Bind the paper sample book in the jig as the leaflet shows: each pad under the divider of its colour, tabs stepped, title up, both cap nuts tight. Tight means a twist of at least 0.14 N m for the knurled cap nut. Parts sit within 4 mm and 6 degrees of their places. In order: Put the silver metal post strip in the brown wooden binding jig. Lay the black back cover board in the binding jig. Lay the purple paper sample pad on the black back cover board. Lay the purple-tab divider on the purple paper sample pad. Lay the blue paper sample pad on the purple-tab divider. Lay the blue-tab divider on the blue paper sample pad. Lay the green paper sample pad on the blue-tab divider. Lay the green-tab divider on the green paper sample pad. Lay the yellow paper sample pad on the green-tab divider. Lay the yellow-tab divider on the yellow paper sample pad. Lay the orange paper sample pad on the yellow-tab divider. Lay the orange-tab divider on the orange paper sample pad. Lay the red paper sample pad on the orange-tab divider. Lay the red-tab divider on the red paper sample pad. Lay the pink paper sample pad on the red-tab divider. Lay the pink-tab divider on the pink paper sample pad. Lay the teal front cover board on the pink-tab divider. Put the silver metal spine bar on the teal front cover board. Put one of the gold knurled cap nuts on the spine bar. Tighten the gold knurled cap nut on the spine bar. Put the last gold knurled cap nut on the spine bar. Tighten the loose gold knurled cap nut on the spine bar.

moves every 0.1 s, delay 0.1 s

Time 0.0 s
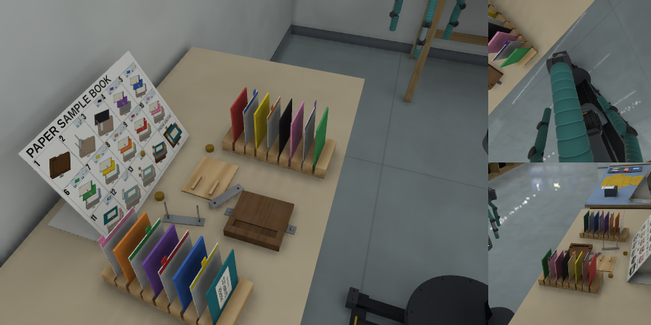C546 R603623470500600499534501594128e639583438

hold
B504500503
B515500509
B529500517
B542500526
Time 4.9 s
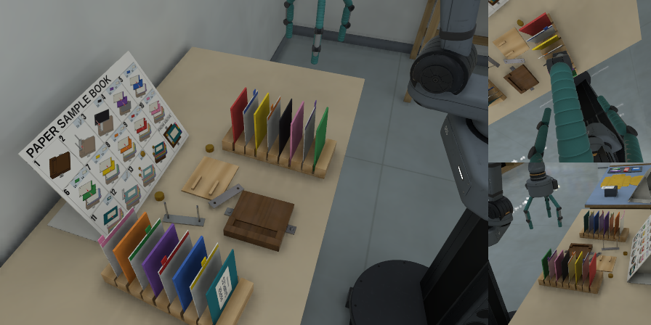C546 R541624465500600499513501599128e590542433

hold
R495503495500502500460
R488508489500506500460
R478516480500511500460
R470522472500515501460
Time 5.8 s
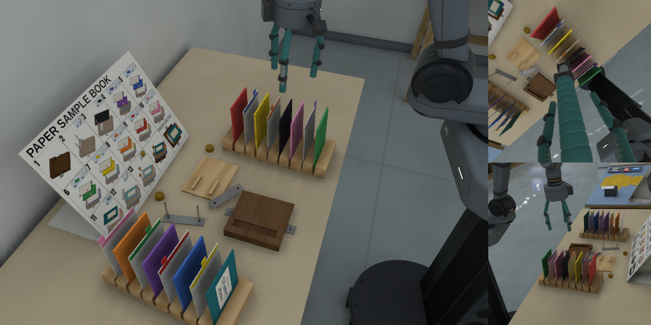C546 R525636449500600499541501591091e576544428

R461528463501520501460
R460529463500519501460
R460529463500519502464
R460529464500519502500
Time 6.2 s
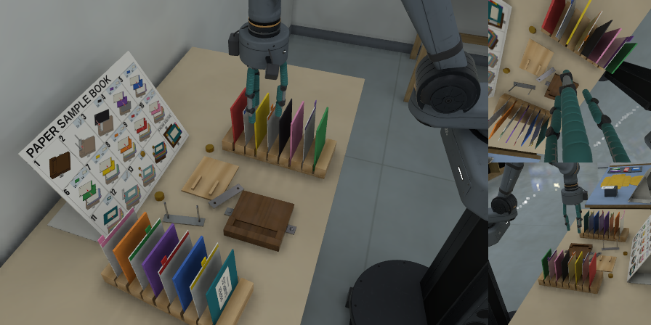C546 R508649434501600500566499575055e560551421

R461528463500520502500
R461528463500520502500
R460529464500519502500
R460529464500519502500
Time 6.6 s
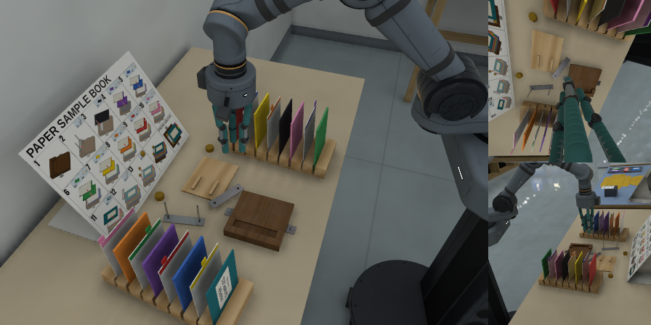C546 R491661418501600500585499552028e544563412

R462528465500519502500
R465527468500517502500
R474526477500512502500
R484525486500507502500
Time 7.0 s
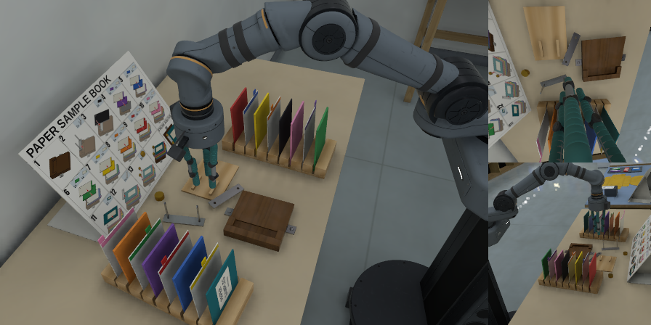C546 R476673403501600501596499527028e531582404

R492521494
R496516498499501501500
R498508500
hold
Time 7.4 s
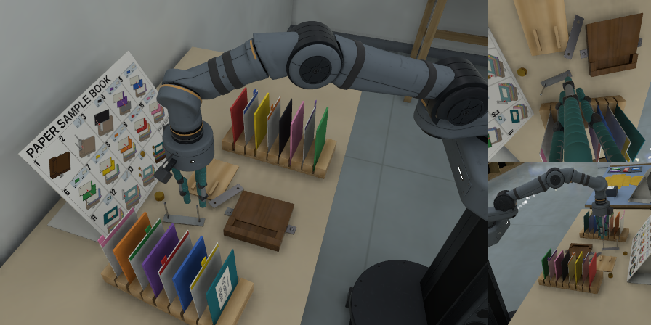C546 R472683399500600500598499521028e528592401

hold
R500500500
R500501500
R499507500
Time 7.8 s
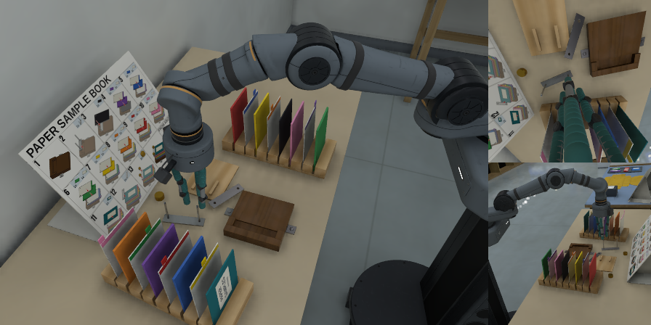C546 R471683399500600500598500520028e528592402

R499514500
R499521500
R500524501
R500522500
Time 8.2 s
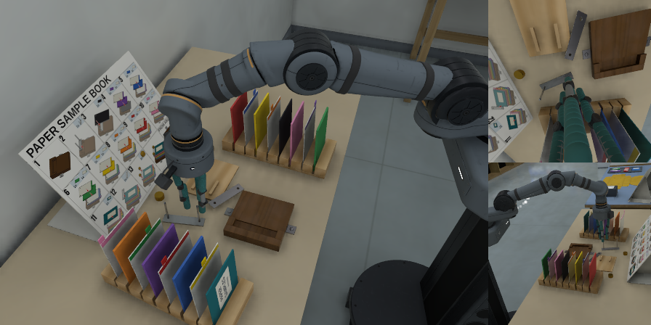C546 R471689399500600500598500520028e527595402

R500517500
R499509500
R499503500
R500500500
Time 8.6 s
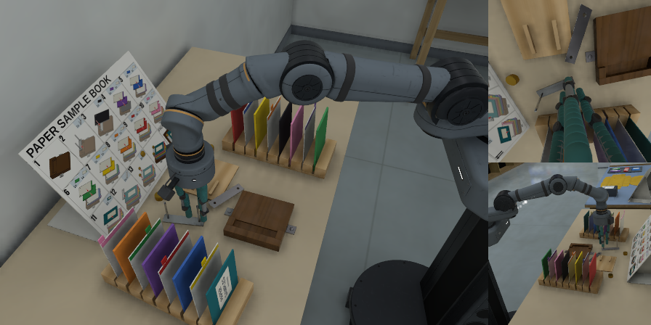C546 R471696399500600500598500520028e526600402

R500500500500500500472
hold
R500500500
hold
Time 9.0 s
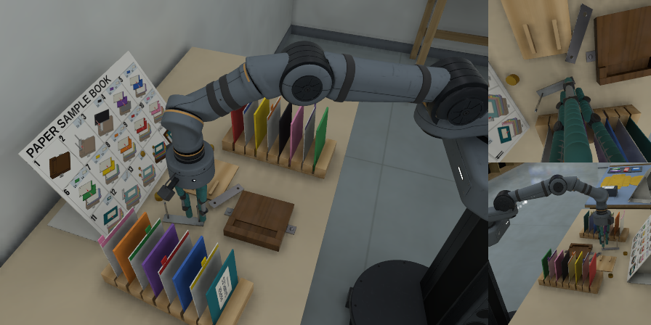C546 R471696399500600500598500520021e525600402

hold
hold
hold
hold
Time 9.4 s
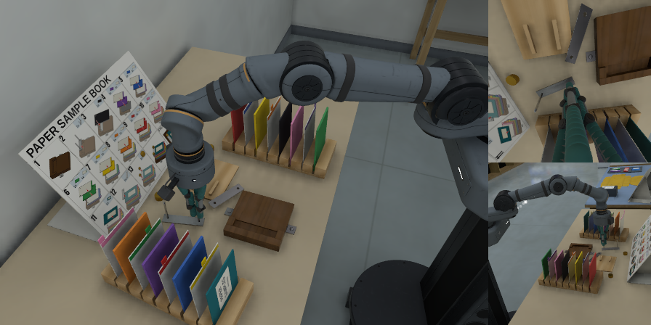C546 R471696399500600500598500520004e526600402

hold
hold
R500492500
R503484499
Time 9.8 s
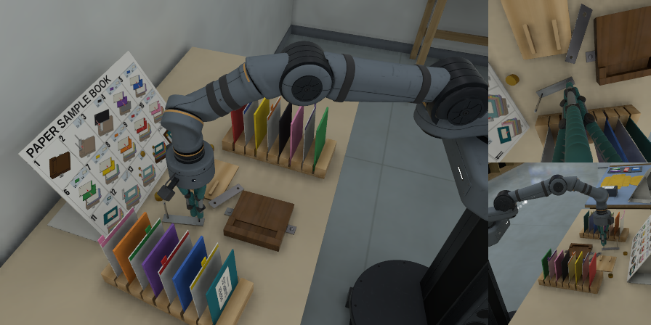C546 R471696399500600500598500520003e525600402

R518478495500503501500
R535478491500506500500e522449486
R550482487500508500500
R558488485501510499500
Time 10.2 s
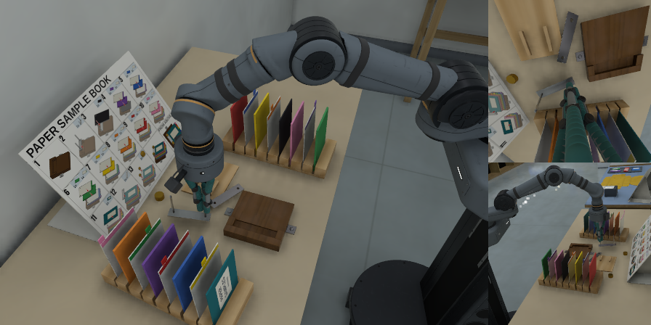C546 R478689398499600499599502516003e531585399

R561493485501511498500
R559496485500510497500
R552500487500509498500
R541504490500508498500
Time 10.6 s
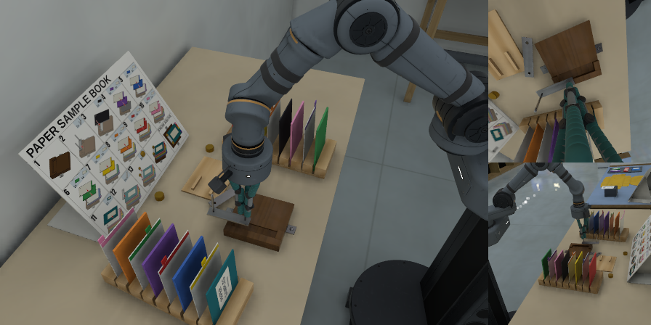C546 R503685391498600500600502501003e544568392

R525509494500505498500
R510511498
R503508499
hold
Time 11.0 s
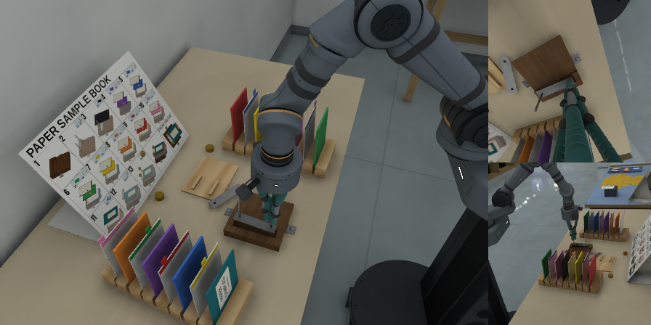C546 R515688388500600500600500493003e548565389

hold
R500499500
hold
Re504502497
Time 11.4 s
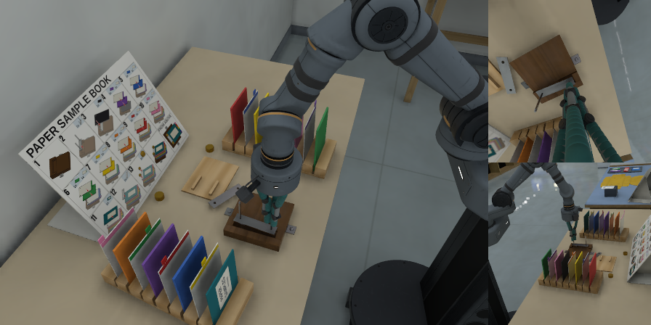C546 R515689388500600500600500493003e548566389

Re507505494
Re509506493
Re511507492
Re512509492
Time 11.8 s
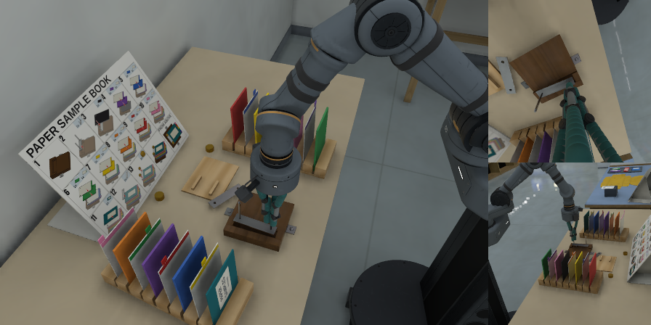C546 R515689388500600499600500494003e550567387

Re509508494
Re510509494
R500500501501500501500e513511493
Re512511494
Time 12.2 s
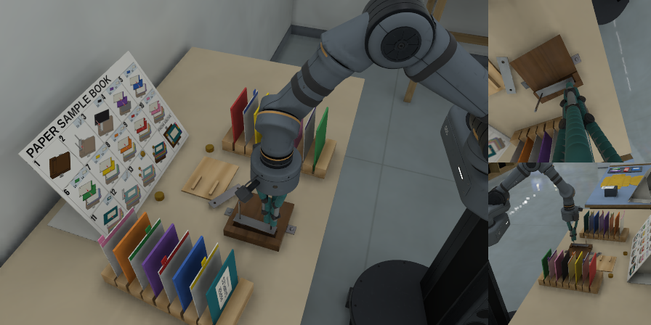C546 R515689388500600499600500493003e554571384

R500499500e510511495
Re512512495
R500500500501500500500e510514495
Re508509496
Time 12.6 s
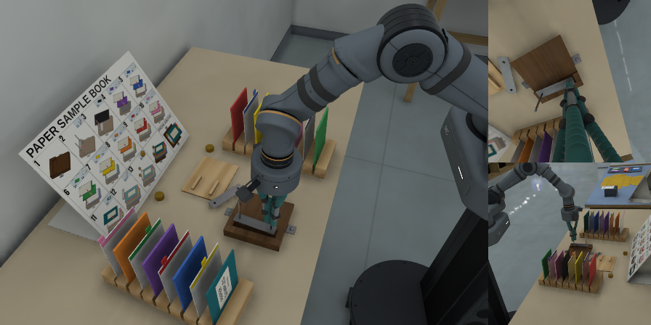C546 R515689388500600500600500494003e559576382

hold
hold
hold
hold
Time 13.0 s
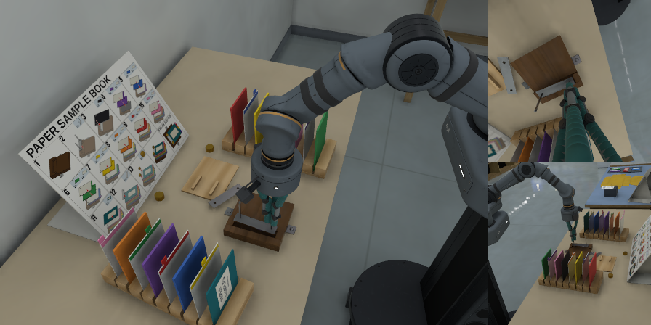C546 R515689388500600501600500493003e561578381

R500499500
R500500500499499499500
R500501501499497497500
R499502501499496497500
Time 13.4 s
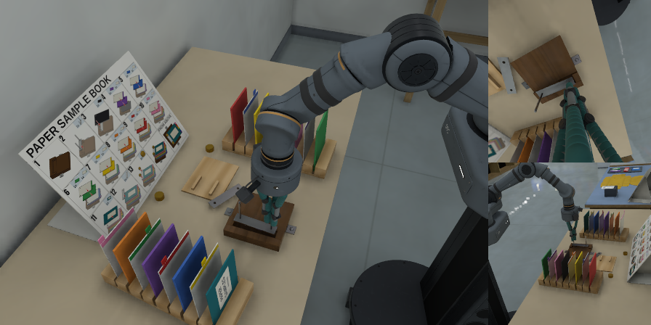C546 R515689388500600500600500494003e561579382

R499502500499496497500
R500503500
R500504500500499500500
R499504501
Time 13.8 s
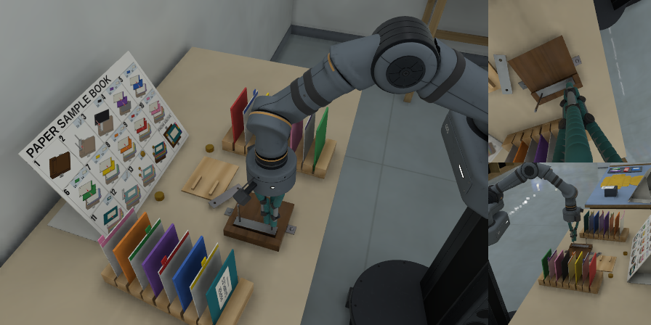C546 R515690388505600499600495499003e558580383

hold
R499502500501500502500
R500503500501500503500
R501504499501500503500
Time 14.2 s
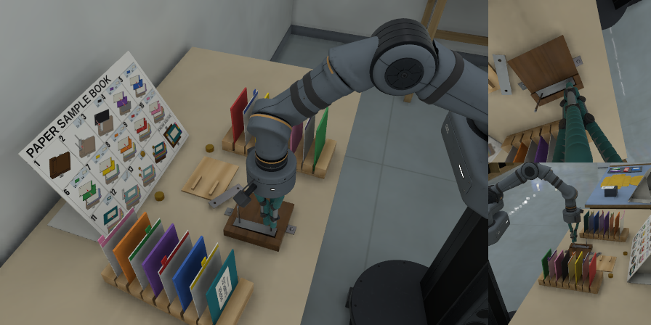C546 R515691388504600500600496499003e558581382

R501504499501500503500
R500504499
R500505499
R500506500500500500500
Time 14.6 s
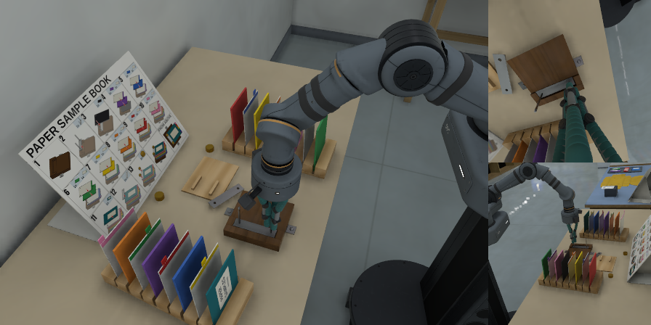C546 R515692388500600501600500499003e560581381

R500500500
R500500500
hold
hold
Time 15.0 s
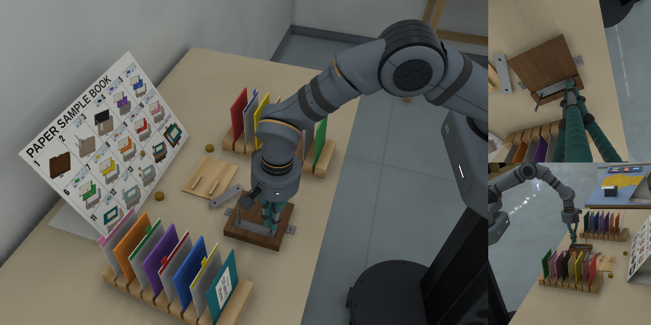C546 R515692388500600501600500499003e560581381

hold
hold
R501497500
R501494501
R501491501501500500500
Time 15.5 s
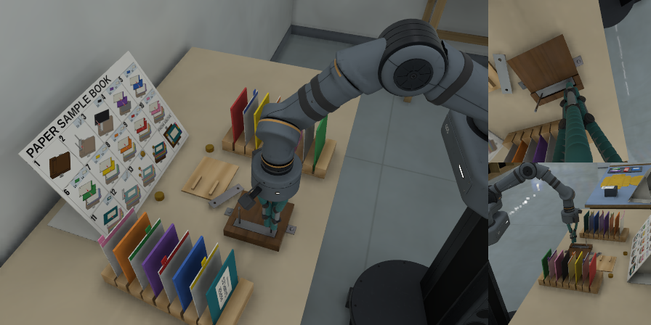C546 R515692388500600501600500499003e560580381

R501492501
R500495500
hold
hold
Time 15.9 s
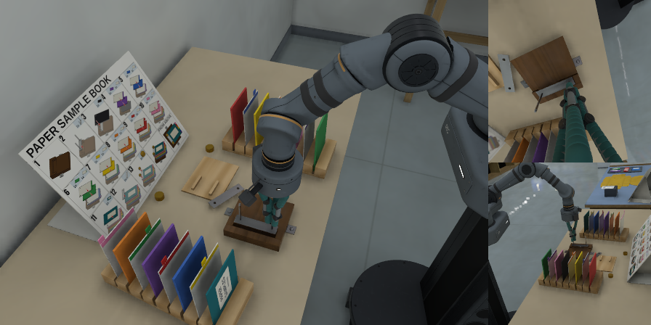C546 R516689388500600502600500499003e561578381

hold
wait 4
R500499499499500499500
R500499499498500498500
R499500499498500497500
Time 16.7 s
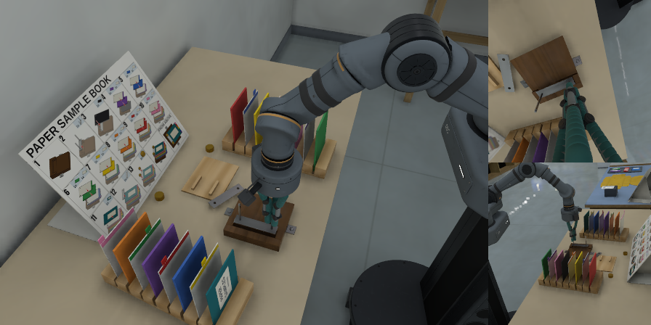C546 R516689388501600501600499499003e561578381

R499501499
R500503500
R500504500500499500500
R499503500
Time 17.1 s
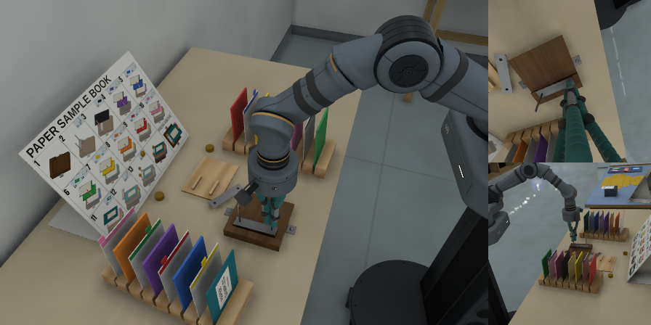C546 R515690388503600500600497499003e559579382

R498502500500500501500
R500503500501501502500
R502504500501500503500
R502503498501500504500
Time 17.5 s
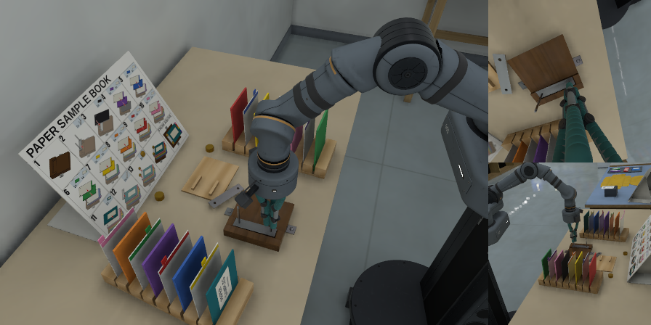C546 R515691388502600500600498500003e559580382

R501503499501500503500
R500504499
R500504500
R499504500
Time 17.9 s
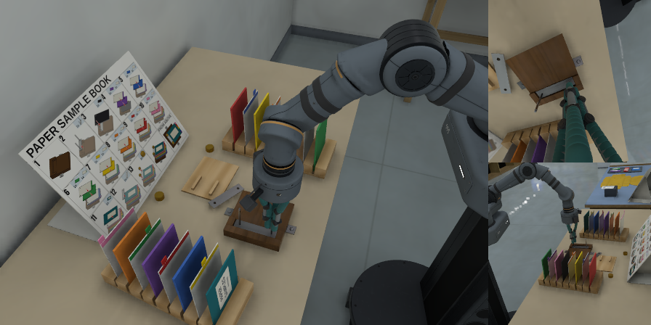C546 R516693388499600501600501500003e561580381

R500503500
hold
hold
R499500500
hold
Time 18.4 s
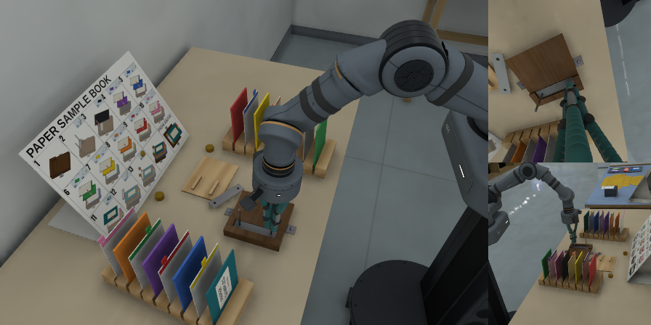C546 R516693388499600501600501500003e560581381

hold
hold
R500501500500500500517
hold
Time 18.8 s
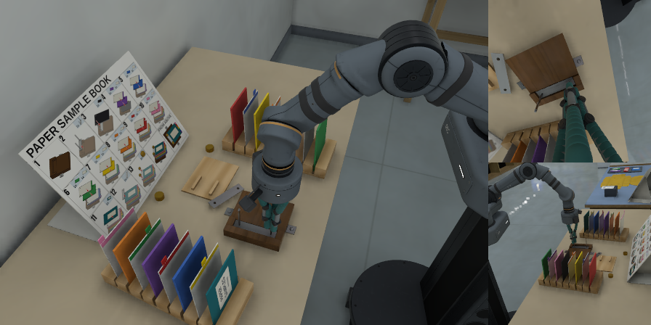C546 R515693388499600501600501500003e560581381

hold
hold
hold
hold
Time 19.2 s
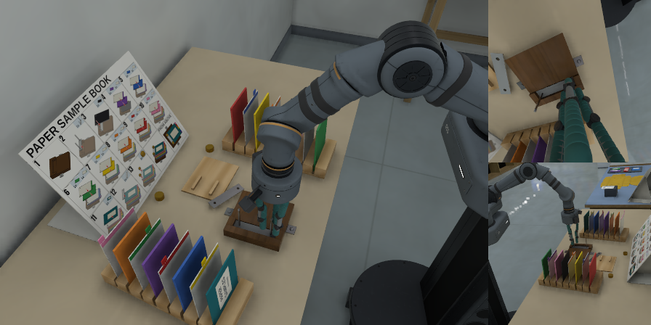C546 R515694388499600501600501500023e560581381

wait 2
R500492500
R501484500
R501474501
R501468504500498501500
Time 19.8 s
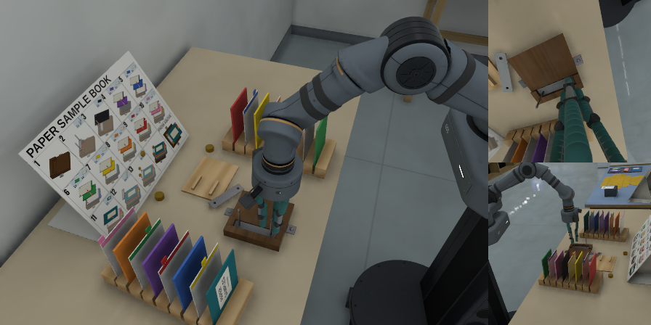C546 R515690388499600501600501500023e561579381

R502466513498492504500
R504466523496486508500
R506464532495482511500
R508464538495479512500
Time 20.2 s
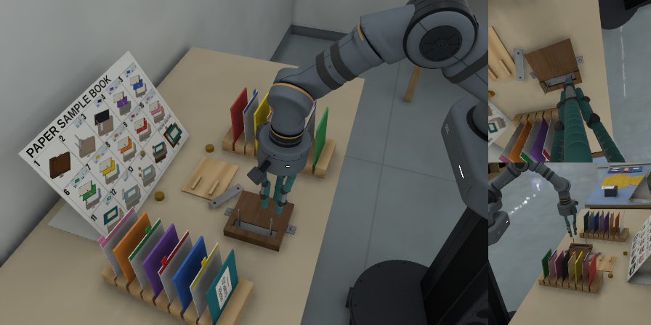C546 R516676393492600498599508511023e569568385

R509468543495478512500
R509474547495478512500e522492534
R511480552495477512500e515501540
R512484555494477512500e508505545
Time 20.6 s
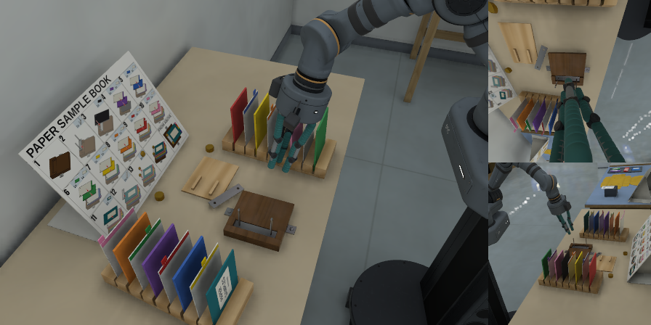C546 R520662411475596485588529539023e581559397

R512486558494478513500e502510551
R512488558494477513500e499517554
R513488558494477513500
R514488557494477513500
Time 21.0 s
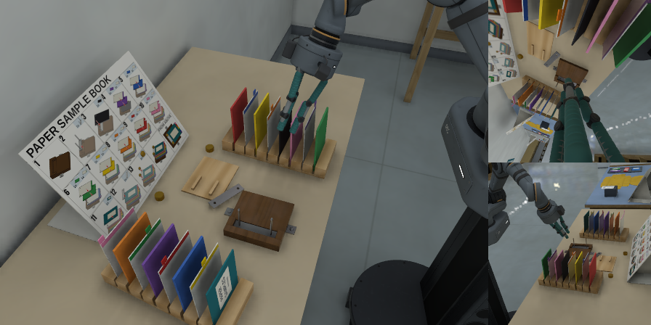C546 R525655435465588467563548562023e583563418

R514490557494477513500
R513492556494478513500
R512498552494478513500
R512504547494477513500
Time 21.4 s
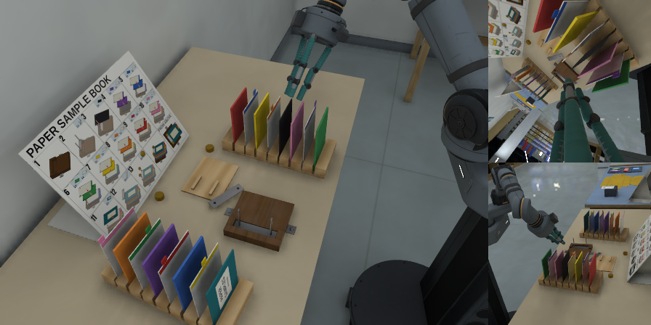C546 R531650460463577448529563573023e579574446

R512511542494478513500
R510517537495479512500
R507523527496483510500
R505525516497488508500
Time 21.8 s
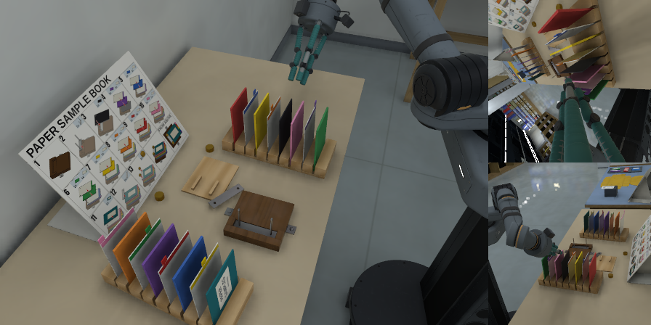C546 R535653478469565431492571570023e576586476

R502523505499493504500
R499520498
R498512496501500500500
R499504498
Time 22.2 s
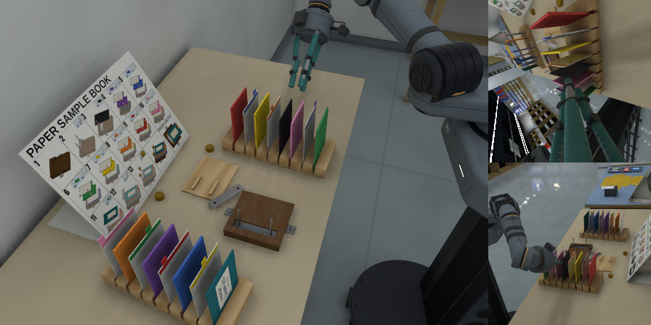C546 R537663482473561425478572566023e574596486

hold
R501500500500500500500
R500500500
hold
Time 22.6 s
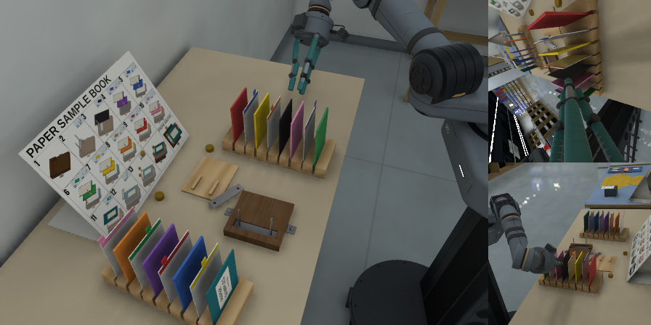C546 R536664482473561426479571567023e574596485

R499501499
R497505495
R495509489499499500500e495509493
R493511485
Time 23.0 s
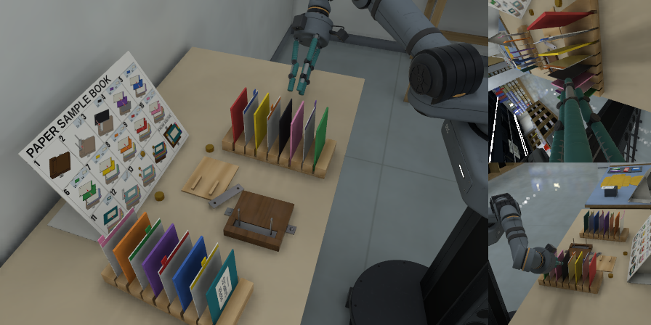C546 R536665481473561426479571567023e574597485

R493512484
R494511486
R496510488500500499477
R497506494
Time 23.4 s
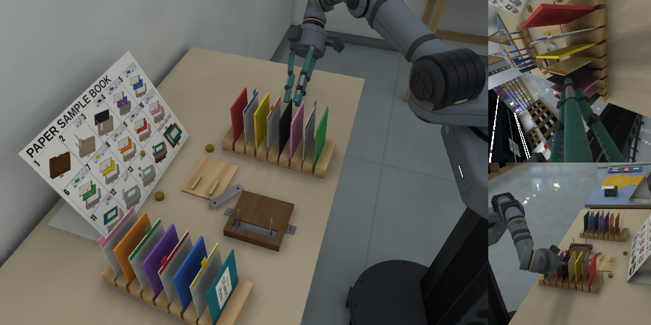C546 R533670475474560425478572566023e572600481

R498502498
R499500501
hold
hold
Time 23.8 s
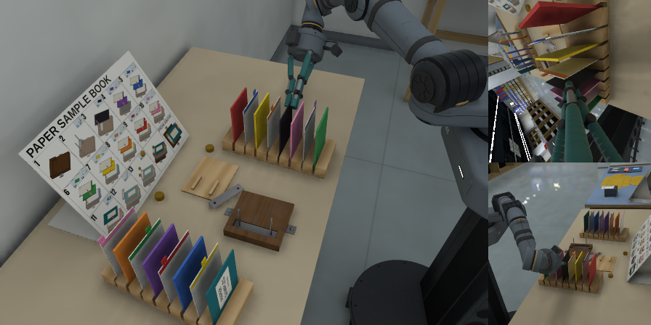C546 R532671473474561425478572566009e571601479

hold
R500500500500500500500
hold
hold
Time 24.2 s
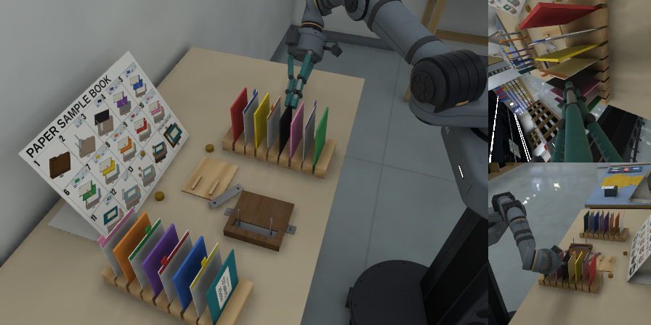C546 R532671473474561425478572566007e571601479

R500492500
R500482500
R498471497498500501500
R495464492495500502500
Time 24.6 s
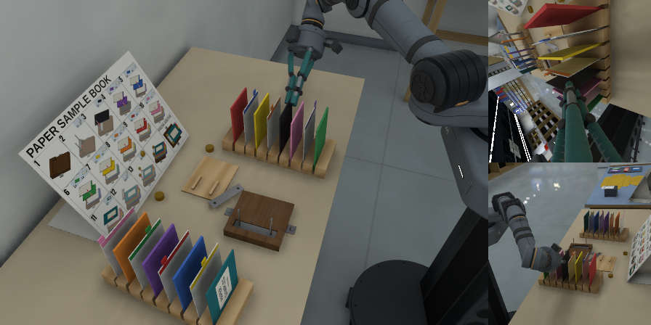C546 R532668473473561425479572566007e571598479

R489467479489500504500
R483473466482501507500e495503497
R480477458477502509500
R482478456476503508500
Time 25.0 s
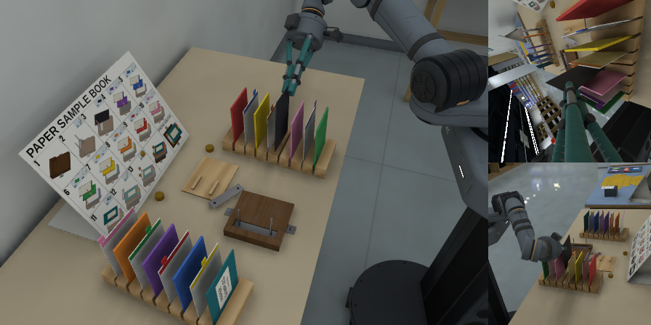C546 R527654465469547417475580555007e570593477

R491483460477507501500
R500489465479511494500
R506493469481512490500
R509495471482512488500
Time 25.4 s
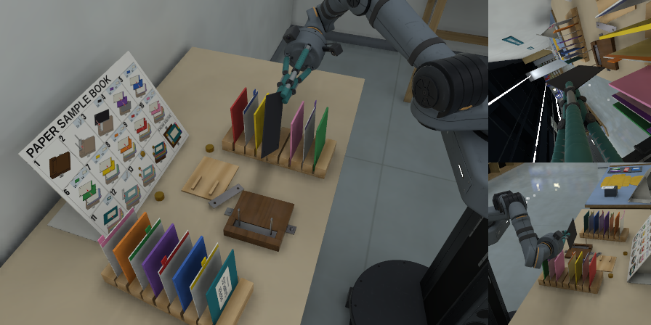C546 R523646448458517411477593529007e571595473

R512497473482513487500
R515500474483512486500
R518501475483512486500
R520502476483512487500
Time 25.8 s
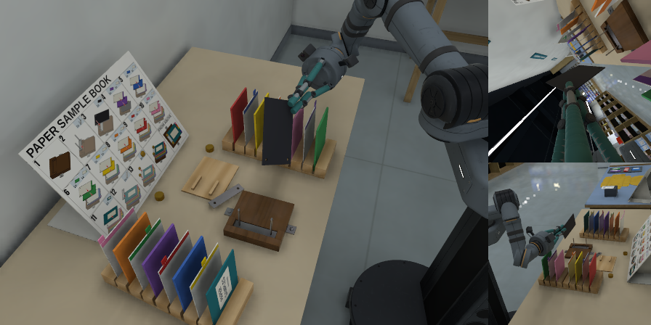C546 R528645436443504418499600505007e579593466

R521503476483512487500
R521504477483512487500e531501492
R517508479483512487500e530505493
R512512481483512487500e527508496
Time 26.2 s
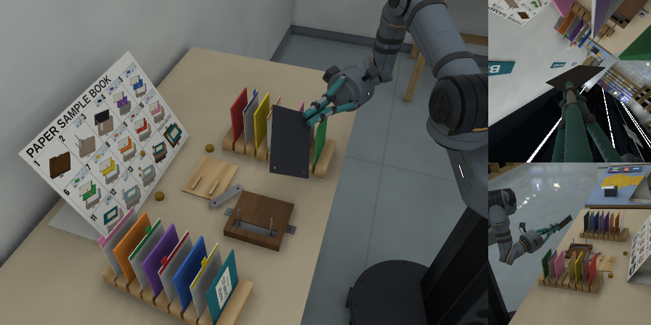C546 R536646426427496431516596478007e592592463

R504517484483512486500e520513498
R496522488483512486500e515518504
R487528491483512487500e505525507
R481532495483512487500
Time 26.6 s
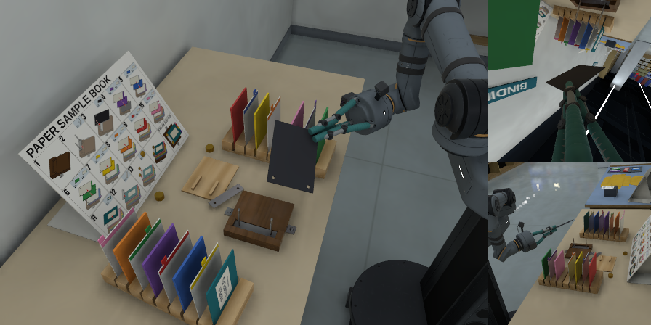C546 R538653419415495448526582450007e601598462

R478534496484511487500
R479533496486511487500
R484530497489509490500
R490526499493506493500
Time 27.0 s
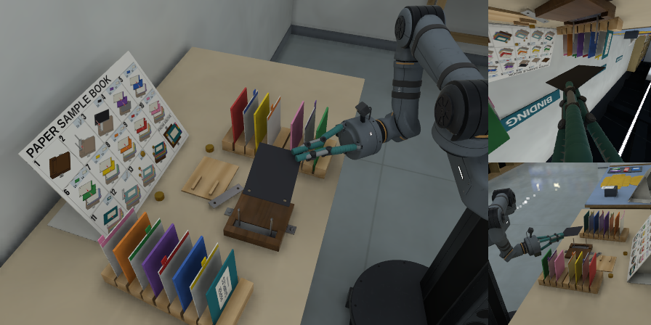C546 R529667417407500464528562427007e598612463

R495521500497503496500
R498516500
R499509500
hold
